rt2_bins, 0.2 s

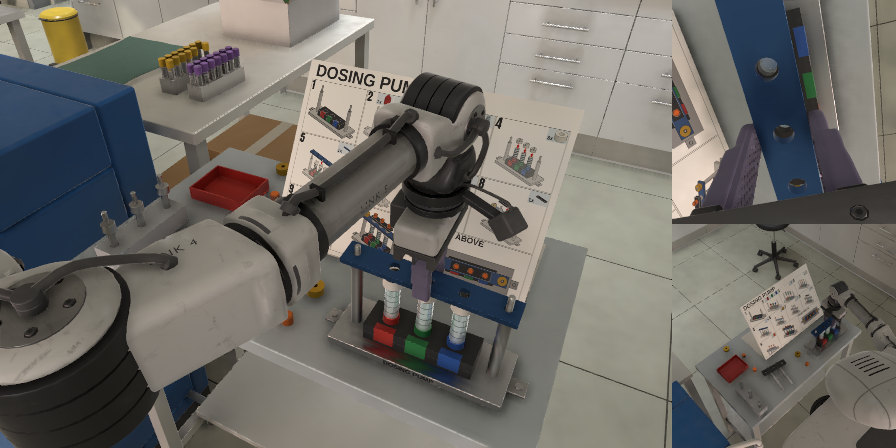R 629 -452 136, 9 -1 -100, -100 -3 -9, 36. Base. Camera 167 -597 579, 68 41 -61, 50 -86 -1

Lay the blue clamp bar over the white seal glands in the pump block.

0 130 128 126 128 141 129 191 128 128 128
